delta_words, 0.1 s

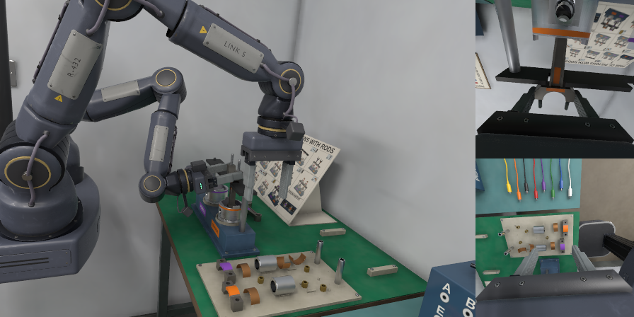R 81 240 661, 0 100 0, -92 0 -38, 68. L 14 283 934, 92 -20 34, -35 0 94, 74. Base. Camera 484, 3 25 97, 100 -10 0

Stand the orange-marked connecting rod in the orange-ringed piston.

R right 0 L down 5 tipaway 0 close 10
